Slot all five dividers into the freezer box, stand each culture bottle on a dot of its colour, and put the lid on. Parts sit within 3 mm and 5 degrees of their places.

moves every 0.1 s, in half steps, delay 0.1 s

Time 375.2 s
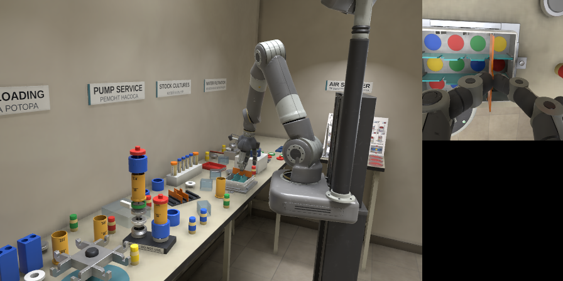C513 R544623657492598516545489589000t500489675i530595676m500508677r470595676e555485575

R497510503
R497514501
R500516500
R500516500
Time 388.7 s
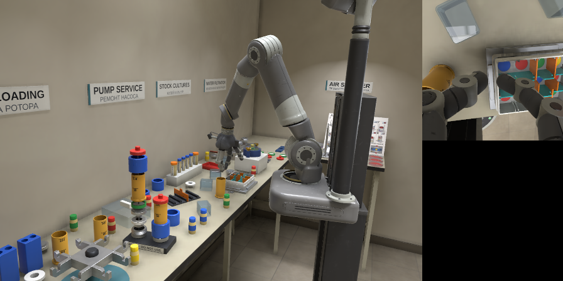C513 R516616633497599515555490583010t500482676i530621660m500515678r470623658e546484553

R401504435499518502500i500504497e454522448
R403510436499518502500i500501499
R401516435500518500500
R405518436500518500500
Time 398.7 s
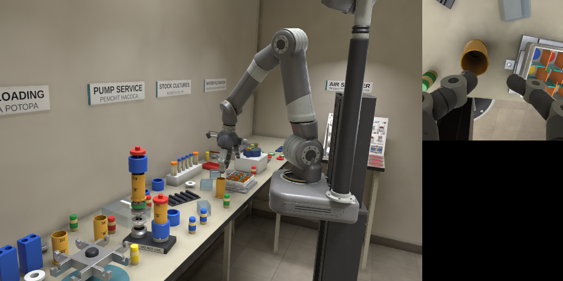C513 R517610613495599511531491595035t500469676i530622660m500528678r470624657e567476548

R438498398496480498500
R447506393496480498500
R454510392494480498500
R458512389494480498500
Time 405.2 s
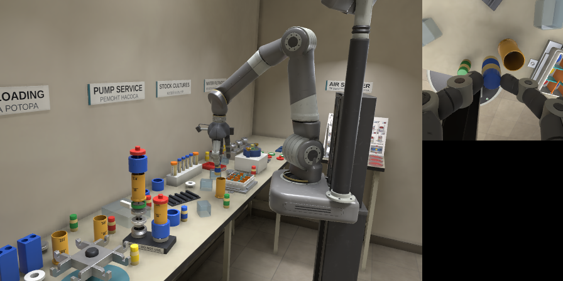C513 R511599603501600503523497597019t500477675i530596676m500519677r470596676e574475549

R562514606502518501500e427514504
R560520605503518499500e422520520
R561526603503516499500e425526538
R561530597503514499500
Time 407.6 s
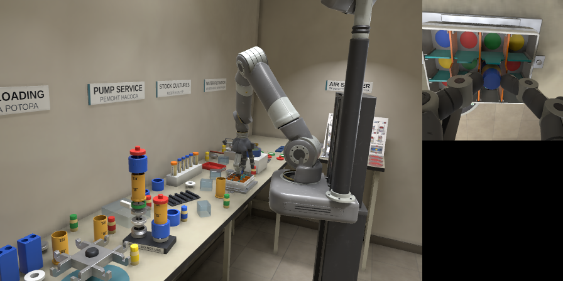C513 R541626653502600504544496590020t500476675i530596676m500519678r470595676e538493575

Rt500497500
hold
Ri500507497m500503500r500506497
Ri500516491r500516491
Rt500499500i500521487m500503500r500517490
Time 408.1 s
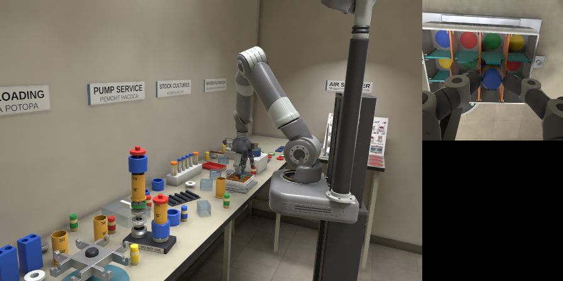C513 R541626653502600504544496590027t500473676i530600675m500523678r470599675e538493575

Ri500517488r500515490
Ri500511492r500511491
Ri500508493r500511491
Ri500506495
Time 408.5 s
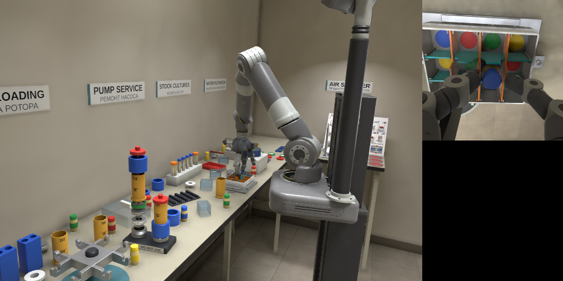C513 R541626653502600504544496590029t500473676i530619662m500525678r470617663e538493575

R500490500i500504496r500506495
R500470500
R492450508t500497500m500503500
R477434523i500504496
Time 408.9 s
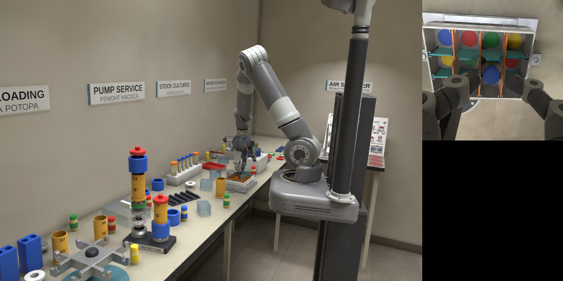C513 R541622653502600504544496590030t500473676i530621660m500525678r470624657e540492574

R463426541i500505496
R448420556
R441418564i500504496
R443422565
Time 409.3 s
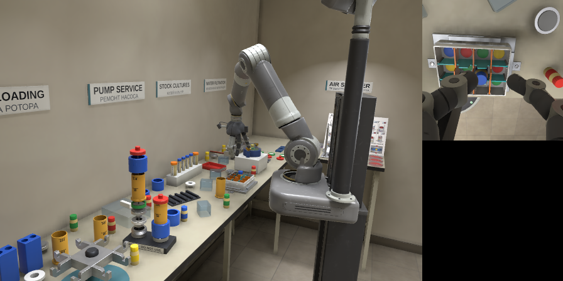C513 R532604663502600504544496590035t500470676i530624658m500528678r470625657e540491572

R451434555i500501499
R464454539
R477472523
R491488511
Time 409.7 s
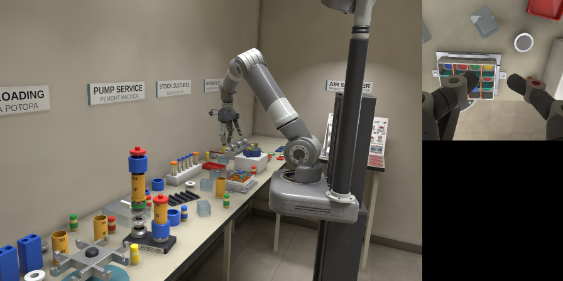C513 R522592674502600504544496590035t500470676i530625656m500528678r470625657e537495577

hold
hold
hold
B500500496
B500500483
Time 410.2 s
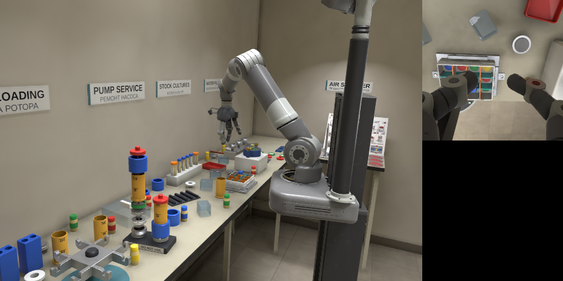C513 R521591674502600504544496590035t500470676i530625656m500528678r470625657e536495578

R502500501 B500500465
B500500452
R504500502 B500500450
B500500459
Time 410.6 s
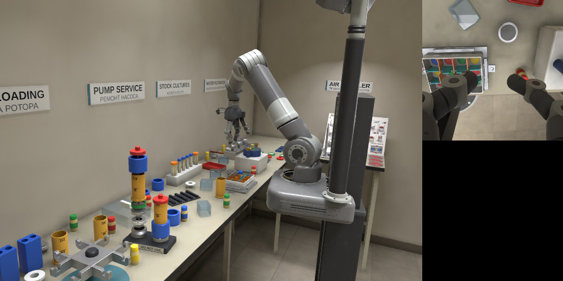C513 R534591681502600504552496585035t500470676i530625656m500528678r470625657e540495584

B500500477
R496500498
R494500498
hold
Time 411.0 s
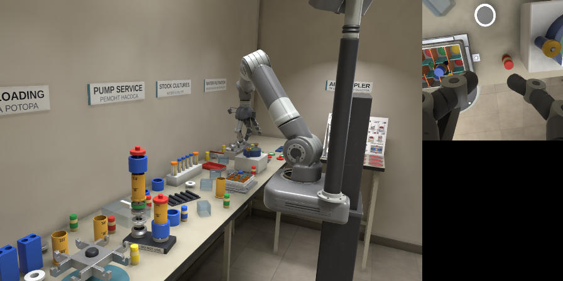C513 R546591686502600503559496581035t500470676i530625656m500528678r470625657e544495589

hold
hold
R488504519
R474510541501502503500
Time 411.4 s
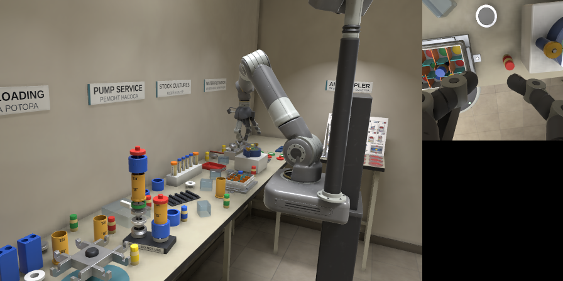C513 R545591686502600503559496581035t500470676i530625656m500528678r470625657e544495588

R460518565505508509500
R450522583512512514500
R445524594516516518500
R439528598521520522500
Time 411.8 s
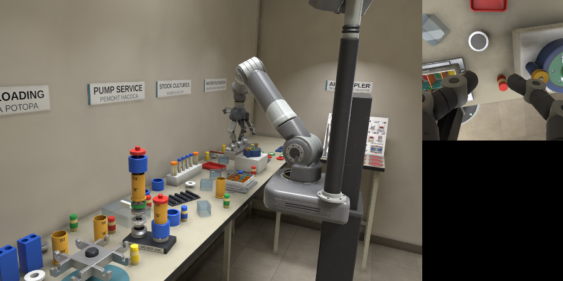C513 R537594699497600507563496578035t500470676i530625656m500528678r470625657e541504598

R439530598525522523500
R440534596525524523500
R442538597528524522500
R440544596528522521500
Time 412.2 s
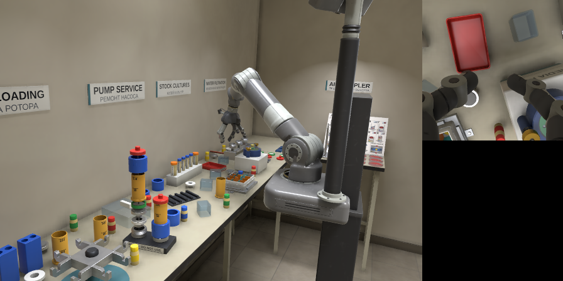C513 R523601721484596523575497566035t500470676i530625656m500528678r470625657e538515608

R439546594529522519500
R442550593529522519500
R446548588526518515500
R453544580520514510500
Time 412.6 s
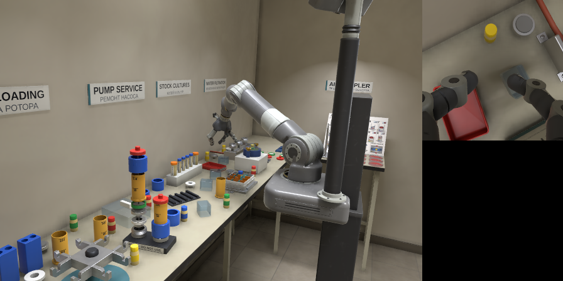C513 R509611742477587544585497552035t500470676i530625656m500528678r470625657e535529616

R462534560512508507500
R474524541507504505500
R489508521506502502500
hold
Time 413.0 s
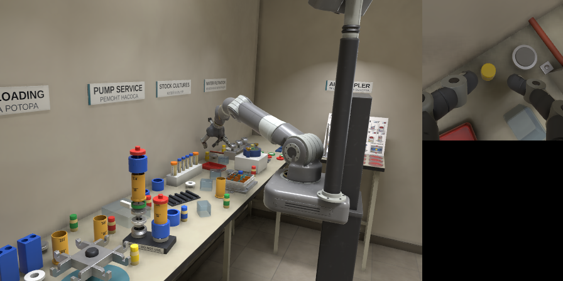C513 R500619756476582552589497546035t500470676i530625656m500528678r470625657e535545624

hold
hold
hold
hold
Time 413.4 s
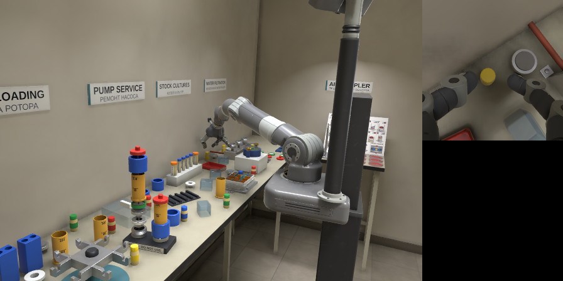C513 R500619757476581554589497545035t500470676i530625656m500528678r470625657e535546624

R492520508500492500500
R486544514500486500500
R490556513500488500500
R493546506
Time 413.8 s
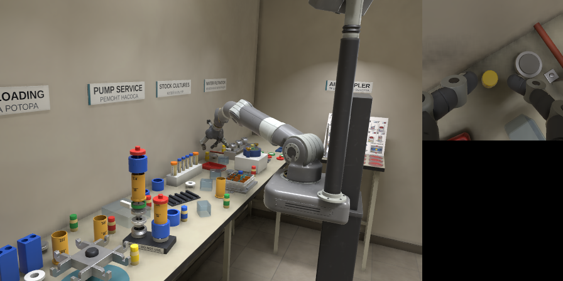C513 R498624758473581552586496550035t500470676i530625656m500528678r470625657e537551627

R497524501502496501500
R500508500
R502500501500500500500
Rt500504500m500496500
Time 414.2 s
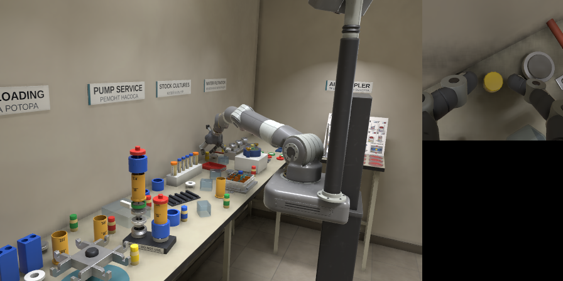C513 R497631759471581551585496553035t500470676i530625656m500528678r470625657e539555629

Rt500507500m500493500
Rt500503499i500498502m500496499r500498501
Rt500502500i500499500m500498500r500500501
Rt500504500m500496500
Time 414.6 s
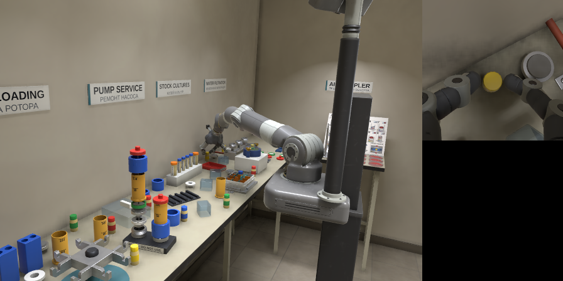C513 R497631759471581551585496553026t500474676i530625657m500523678r470624657e539555629

Ri500501499m500497501
Rm500496500r500501500
Rt500499500m500499500
Rt500503499i500497503m500493498r500497502
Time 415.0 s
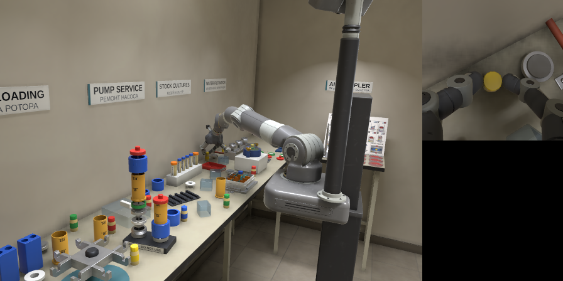C513 R497631759471581551585496553022t500477676i530625656m500521678r470625657e539555629

Rt500507497i500493506m500488495r500493506
Rt500509497i500493506m500486495r500493506
Ri500492506r500492506
Rt500509497i500492506r500492506
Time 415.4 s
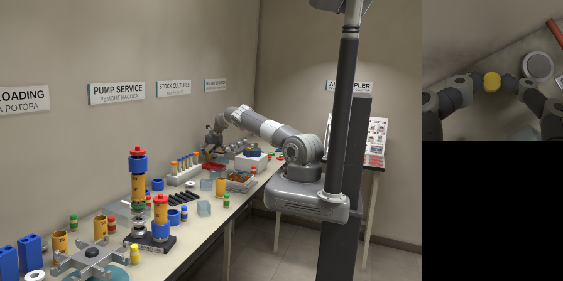C513 R497631759471581551585496553019t500477675i530619662m500519677r470619662e539555629

Ri500492506r500492506
Rt500509497i500492505r500492505
R501496498i500492505m500487495r500492505
R501476498i500492505r500492505
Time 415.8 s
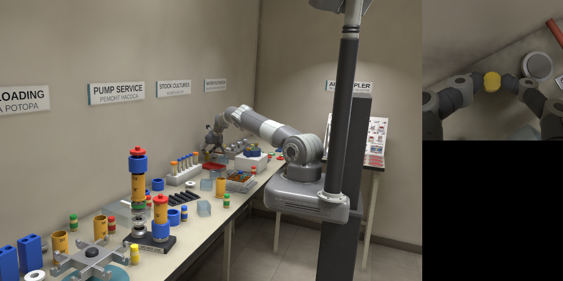C513 R498631759471581551585496553019t500477675i530609668m500519677r470609669e539555629

R502454496i500492505r500492505
R510438480500498500500i500492505r500492505
R518434462500496500500e483414463
R526438444500492500500e487400453
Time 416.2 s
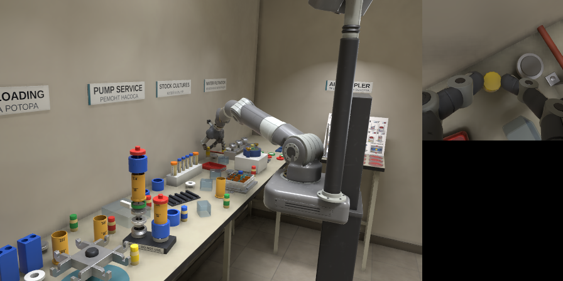C513 R499620756470581551584496554019t500477675i530600674m500519677r470600675e538547627

R534452430498486499500r500499500
R540456419498480499500
R546456406498474499500
R550458397498468499500r500499500
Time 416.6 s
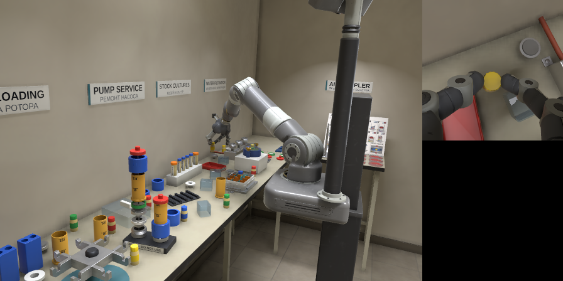C513 R507609740464580548577496564019t500477675i530598675m500519677r470597675e539523616

R553464394496466498500r500498501
R554468397496464498500
R553470394496464500500
R556474393496464500500
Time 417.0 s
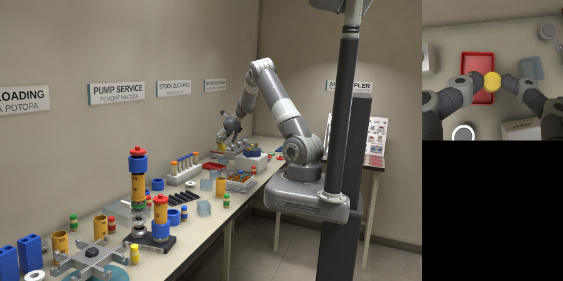C513 R518601716454580537558496581019t500477675i530598675m500519677r470596676e553502604

R557478394498464499500
R557486394498464499500
R557494394496464500500
R557502394496466500500
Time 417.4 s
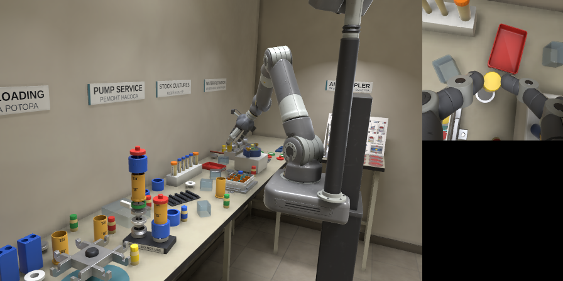C513 R531597692446580524535495594019t500477675i530598675m500519677r470596676e567489593

R553510394496466498500
R551518393498464499500
R551528393498466499500
R547536398496472498500
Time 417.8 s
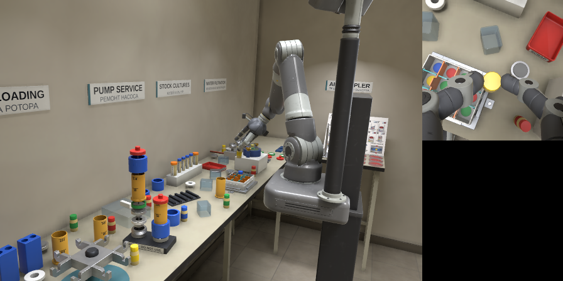C513 R543600668442581510510495599019t500477675i530598675m500519677r470596676e576483585

R539548408496480498500
R527554429496488500500
R516550461497494501500
R508538486
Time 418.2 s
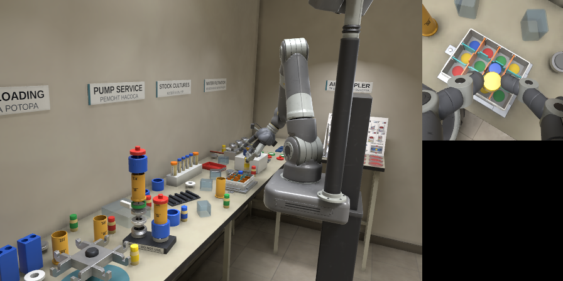C513 R550610650441580501497496600019t500477675i530598675m500519677r470596676e580482582

R503518497
hold
R503500499499500497500
R500500500
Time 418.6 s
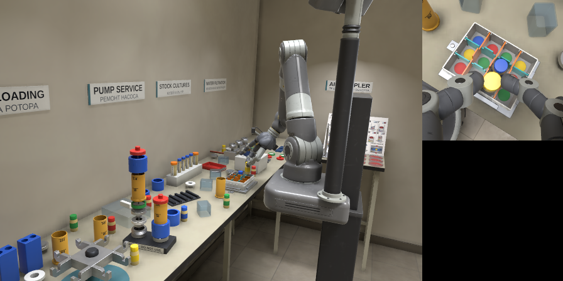C513 R551613649441581501496497600019t500477675i530598675m500519677r470596676e579483585

hold
hold
R500520500
R500540500
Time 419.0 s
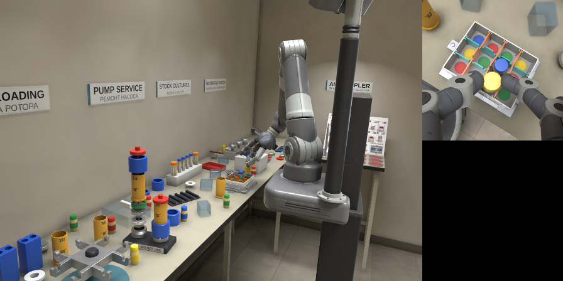C513 R551614649441581500496497600019t500477675i530598675m500519677r470596676e579483585

R500550500
R500548500502500501500
R498536499
R498524499t500507498m500490497r500499500
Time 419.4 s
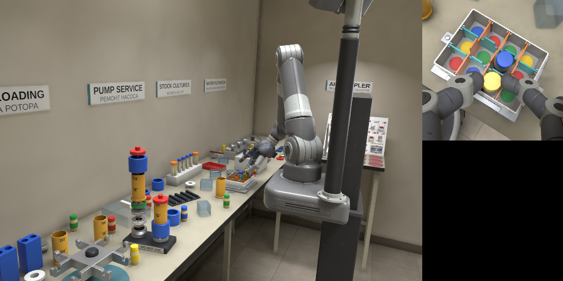C513 R551624649441581500496497600019t500477675i530598675m500519677r470596676e578487593

R500512500t500502499m500497499
R502502501500500500500t500499500m500501500r500501500
Rt500498500m500502500r500501500
R500500500t500497500m500503500
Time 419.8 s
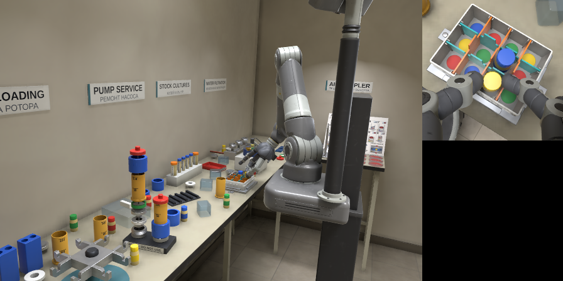C513 R551627649441581500496497600021t500476675i530598675m500521678r470596676e578489596

hold
Rt500498500
Ri500512493m500502500r500513493
Rt500499500i500519488r500517490
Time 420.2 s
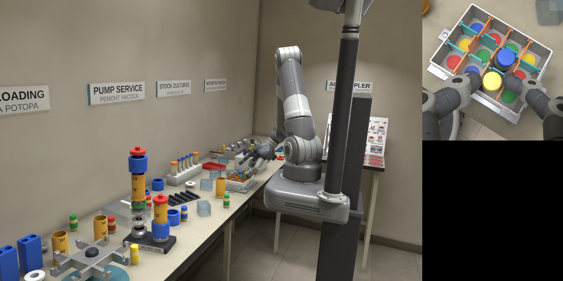C513 R551627649441581500496497600026t500474675i530598675m500523678r470596676e578489596

Ri500519487m500502500r500516490
Rt500499500i500513491r500514490
Ri500510492r500513490
Rr500511492
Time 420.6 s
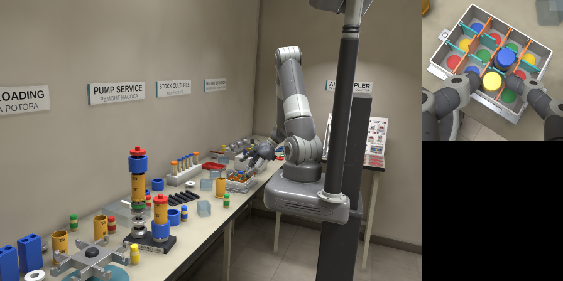C513 R551627649441581500496497600029t500473675i530619662m500525678r470616664e578489596

R500496500i500504496
R500478500
R496454498500502500500t500496500m500503500r500501499
R479432493500512496500
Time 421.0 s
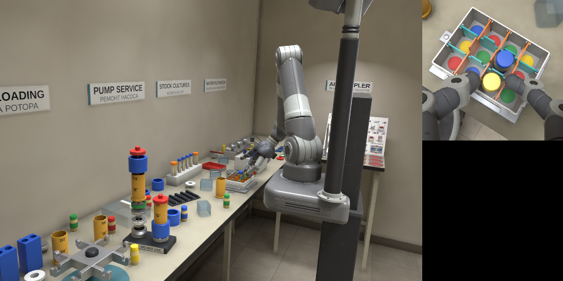C513 R551623649441581501496497600030t500473675i530621660m500526678r470623658e578488594

R462424488500522489500i500503497
R457440484499526487500i500503497
R459462485497528486500i500503497
R462472488497528486500i500503497
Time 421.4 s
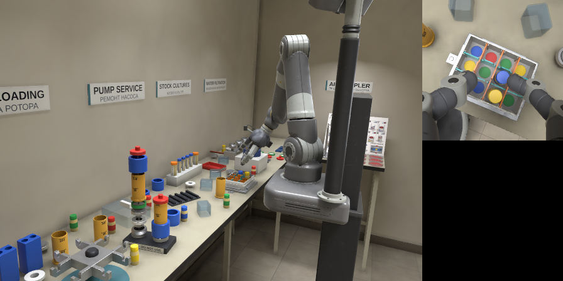C513 R543610647449585510513497599036t500469675i530619662m500528678r470623658e578479575

R462472488497528486500i500503497
R463474485496528488500i500503497
R464480483496526488500
R464484483494526489500i500505496
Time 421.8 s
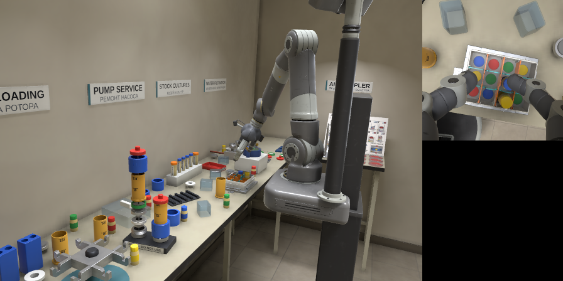C513 R535604644461590518534496594036t500469675i530616664m500528678r470623658e580476561

R464484483494526489500
R466484483494526489500
R466486482494526489500i500505496
R466492473492528488500i500504496
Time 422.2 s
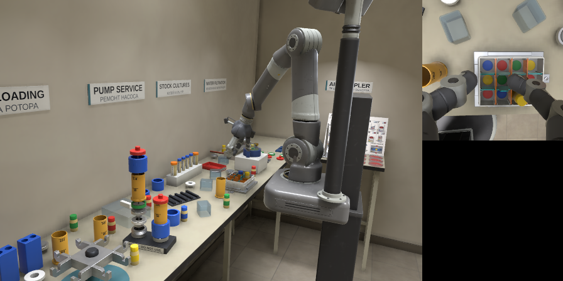C513 R528601640473594520551496586036t500469675i530621661m500528678r470623658e582475556

R464496467491532490500
R463498463491532490500i500504496
R465498464490532487500i500503497
R455500453484542487500
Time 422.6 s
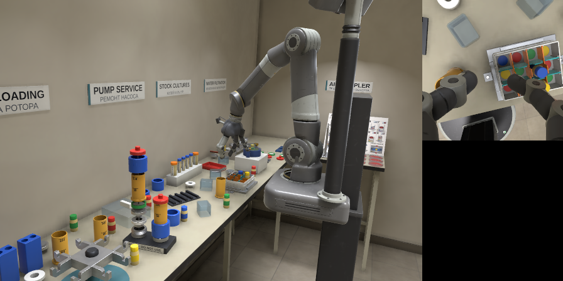C513 R520600632486597519569496572036t500469675i530621661m500528678r470623658e580475555

R441504434478556484500
R437504428478556486500i500503497
R438504431480544490500
R450504444485528494500i500503497
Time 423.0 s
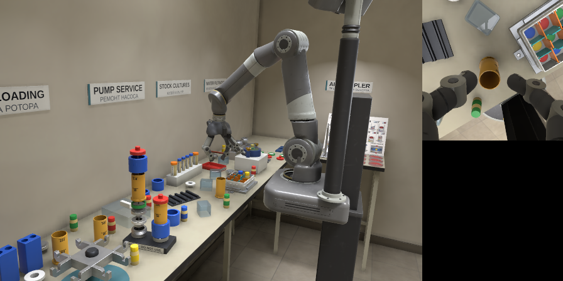C513 R508600618502600507591496541036t500469675i530619662m500528678r470623658e571477558

R463504459492514499500i500503497
R480502474496506500500i500503497
R493500491i500507494
R498500499
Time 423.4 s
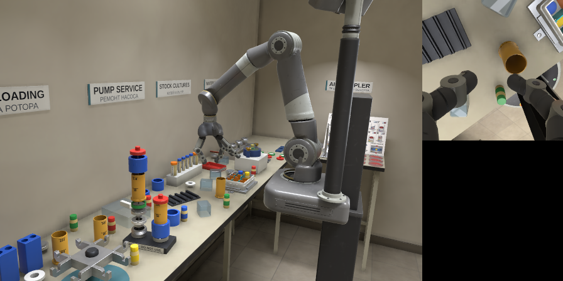C513 R502601610504600502595495531036t500469675i530617663m500528678r470623658e565478559

Ri500507494
hold
B495500500
B483500500
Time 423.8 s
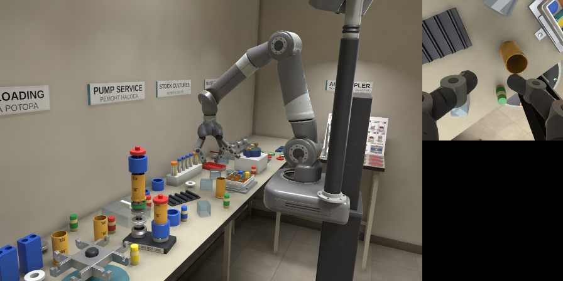C513 R501601610504600501595496531036t500469675i530624657m500528678r470623658e565478559

B468500500
B455500500
B448500500
B447500500
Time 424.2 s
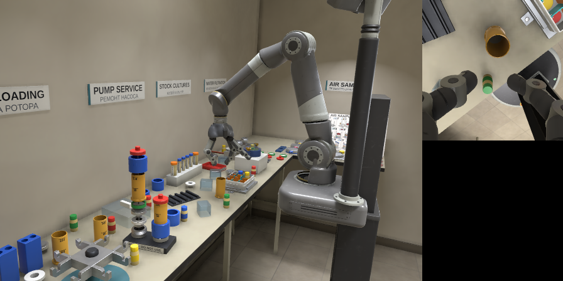C513 R516601604504600501595496532036t500469675i530625657m500528678r470623658e577478555

B451500501
B460500501
B473500500
hold
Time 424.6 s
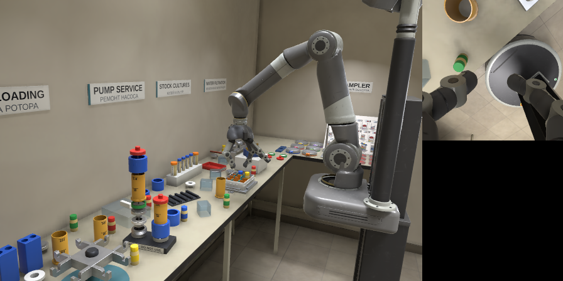C513 R535600596504600502595496532036t500469675i530625657m500528678r470623658e597478546

hold
hold
hold
hold
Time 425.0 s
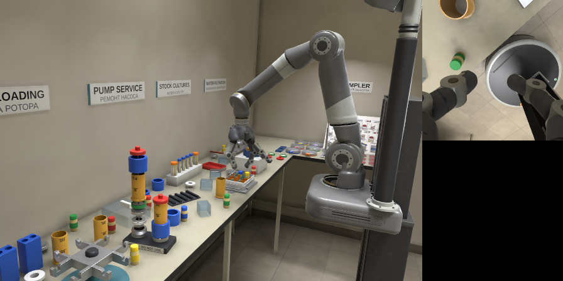C513 R535601595504600501595496532036t500469675i530625657m500528678r470623658e599478545

hold
hold
hold
B500500499
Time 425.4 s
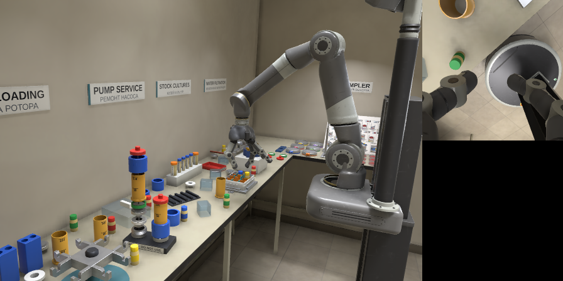C513 R535601595504600501595496532036t500469675i530625657m500528678r470623658e599478545

B502500491
B506500475
B510500458
R500502504 B514499446
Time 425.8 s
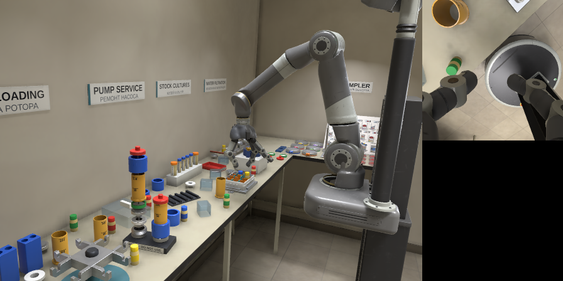C513 R538601601504600501596496527036t500469675i530625657m500528678r470623658e599478547

R501500503 B516499438
B516499436
B515499439
B513499446
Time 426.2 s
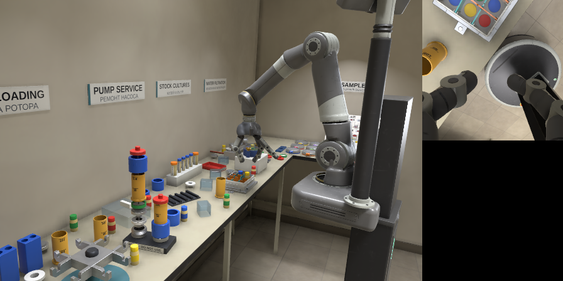C513 R547601622504600500600496508036t500469675i530625657m500528678r470623658e597478556

B510500458
B507500474
hold
R499500497
